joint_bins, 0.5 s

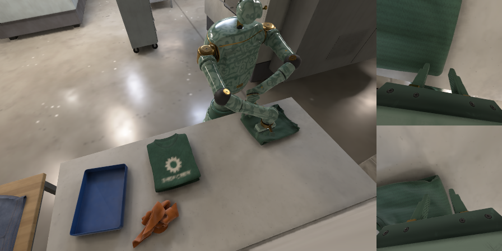R joints 85 21 -106 75 -118 81 44, 524 -119 873, 1 1 -100, -19 -98 -1, 46. L joints 90 -8 -116 87 106 -76 109, 351 -90 870, 0 -1 -100, -19 -98 1, 46. Torso joints 369. Base. Camera 880 -790 1853, -55 25 -79, 50 86 -7

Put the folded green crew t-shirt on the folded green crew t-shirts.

111 119 127 108 126 114 123 107 109 123 119 110 114 137 124 107 128 128 128 128
